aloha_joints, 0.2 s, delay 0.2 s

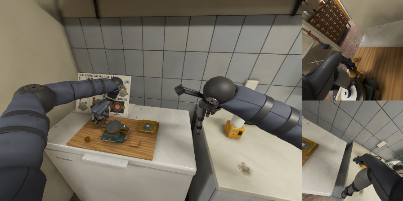R joints 91 17 -74 98 -123 97 -106, 561 5 222, 0 0 -100, 100 0 0, 96, tips 15 -12 123, 21 106 124, 4 106 125, -13 107 122, -28 104 102. L joints 106 53 -119 70 94 -114 163, 494 492 115, 0 0 -100, 87 -49 0, 19, tips 14 -27 124, 24 -61 125, 7 -62 125, -10 -43 56, -22 -41 51. Torso joints 670. Base. Camera 133 37 554, 78 34 -52, 40 -92 0
[1.852, 0.927, -2.082, 1.230, 1.642, -1.984, 2.839, 0.20, 0.014, -0.027, 0.124, 0.024, -0.061, 0.125, 0.007, -0.062, 0.125, -0.010, -0.043, 0.056, -0.022, -0.041, 0.051, 1.593, 0.294, -1.299, 1.702, -2.155, 1.699, -1.855, 1.00, 0.015, -0.012, 0.123, 0.021, 0.106, 0.124, 0.004, 0.106, 0.125, -0.013, 0.107, 0.122, -0.028, 0.104, 0.102, 0.670, 0.000, 0.000, 0.000]

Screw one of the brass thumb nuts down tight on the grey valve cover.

[1.913, 1.007, -2.112, 1.468, 1.430, -1.892, 2.554, 0.05, 0.016, -0.045, 0.119, 0.022, -0.052, 0.122, 0.006, -0.053, 0.121, -0.010, -0.043, 0.055, -0.021, -0.041, 0.051, 1.593, 0.293, -1.299, 1.702, -2.155, 1.700, -1.854, 1.00, 0.015, -0.012, 0.123, 0.021, 0.106, 0.124, 0.004, 0.106, 0.125, -0.013, 0.107, 0.122, -0.028, 0.104, 0.102, 0.669, 0.000, 0.000, 0.000]
